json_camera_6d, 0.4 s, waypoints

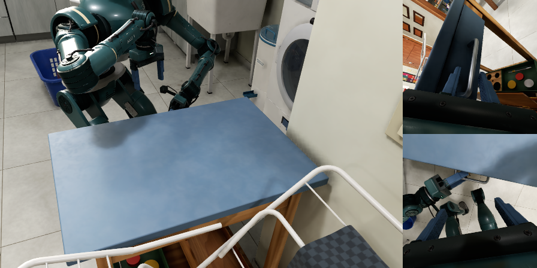R -180 -183 1199, 0 83 56, -66 42 -62, 96. L -139 -29 1277, -46 72 -53, -21 49 85, 36. Base. Camera 1494, 5 -80 -60
{"right": {"position": [-0.180, -0.183, 1.199], "rotation": [0.748, 0.369, -0.551, -0.663, 0.420, -0.619], "gripper": 0.096}, "left": {"position": [-0.139, -0.029, 1.277], "rotation": [-0.865, -0.497, 0.072, -0.211, 0.491, 0.845], "gripper": 0.036}, "base": [0.000, 0.000, 0.000]}

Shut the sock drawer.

{"right": {"position": [-0.179, -0.184, 1.199], "rotation": [0.744, 0.377, -0.552, -0.669, 0.419, -0.614], "gripper": 0.096}, "left": {"position": [-0.118, -0.054, 1.295], "rotation": [-0.867, -0.494, 0.069, -0.212, 0.489, 0.846], "gripper": 0.060}, "base": [0.000, 0.000, 0.000]}
